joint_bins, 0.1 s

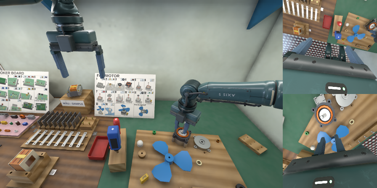R joints 100 33 -112 91 -82 73 95, 500 -158 160, 0 -1 -100, -64 -77 0, 31. L joints 137 36 -116 87 126 -97 44, 459 205 440, 0 0 -100, 0 -100 0, 110. Torso joints 439. Base. Camera 118 4 588, 84 4 -54, 5 -100 0

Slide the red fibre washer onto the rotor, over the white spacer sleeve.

128 125 123 140 124 121 143 71 128 128 128 128 128 128 128 255 128 128 128 128
